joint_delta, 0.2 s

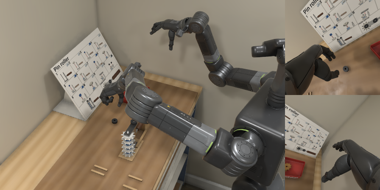R joints 67 13 -17 100 14 -102 19, 598 -183 331, 38 0 -92, 92 0 38, 96, tips 15 -12 123, 21 106 124, 4 106 125, -13 107 122, -28 104 102. L joints 112 18 -123 76 78 -61 84, 631 125 132, 0 0 -100, -94 -34 0, 40, tips 15 -19 124, 24 -74 126, 6 -74 125, -10 -40 66, -21 -39 59. Torso joints 317. Base. Camera -148 914 1100, 47 -61 -64, -78 -62 1

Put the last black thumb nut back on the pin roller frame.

Rt500500500i500500500r500500500 L467465487473482460604500t501500500i500500500m500499500l500500500 B500500500
